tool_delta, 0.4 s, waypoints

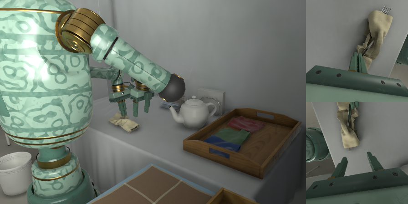R -74 398 1073, -14 98 12, 69 1 73, 60. L -173 449 1202, 14 98 -12, -68 1 -73, 2. Base. Camera 495, -1 31 95, 100 5 0

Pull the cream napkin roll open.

L501490478500500500502
